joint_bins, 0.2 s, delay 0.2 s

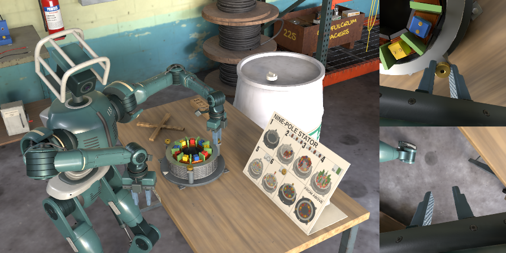R joints 124 31 -120 115 -67 69 136, 387 -107 148, 0 1 -100, 90 44 0, 34. L joints 99 83 -100 108 91 -87 -151, 391 423 96, 1 -1 -100, -7 100 -1, 24. Torso joints 383. Base. Camera 1156 -909 1130, -48 70 -53, 84 54 -5

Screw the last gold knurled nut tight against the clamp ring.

128 128 128 128 128 128 128 79 128 128 128 128 128 128 127 90 128 128 128 128
